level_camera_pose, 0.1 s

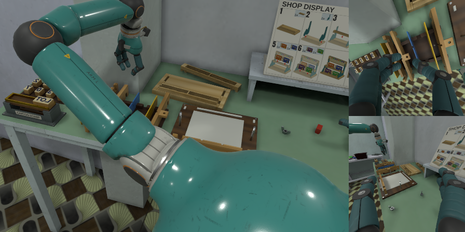R 504 444 595, -71 7 70, 70 1 72, 126, tips 0 -75 146, 12 74 147, -12 74 147. L -130 486 848, -10 97 24, 74 23 -64, 22, tips 0 20 145, 12 -19 146, -12 -19 147. Base. Camera 691, 3 63 78, 100 -5 0
R626611399429507570570501572126t500500500i500500500m500500500 L467622462490597524574523436022t500500500i500500500m500500500 B500500500

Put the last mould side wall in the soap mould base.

L459624464491597521581519445022
